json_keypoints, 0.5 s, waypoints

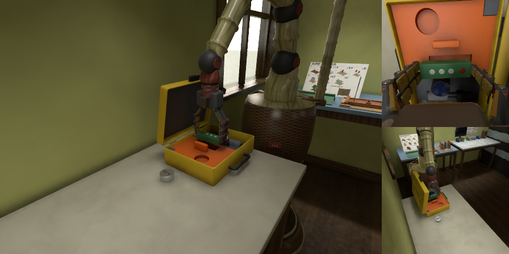R 453 -261 111, 0 1 -100, -33 -94 -1, 109. Base. Camera 1173 -65 454, -86 -33 -38, -35 94 -2
{"arm": {"points": [453.4, -262.5, 231.3, 474.6, -200.5, 112.0, 431.7, -322.1, 110.7]}, "base": [0.0, 0.0, 0.000]}

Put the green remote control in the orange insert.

{"arm": {"points": [453.1, -276.8, 217.3, 472.6, -219.5, 97.6, 433.4, -332.9, 97.0]}}
